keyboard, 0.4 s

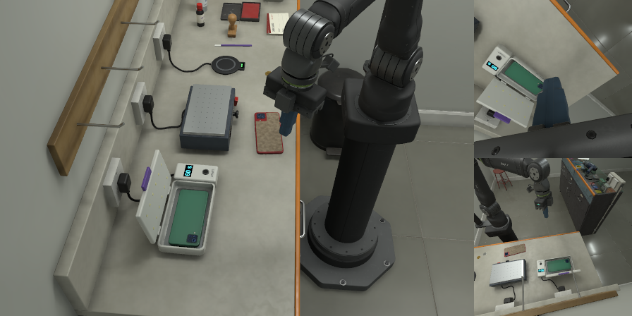R 98 712 700, -11 99 -5, 80 6 -60, 0. Camera 1009, 0 75 66, 100 0 0

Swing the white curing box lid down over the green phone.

> a71 f15 s7 k2 e15 j3
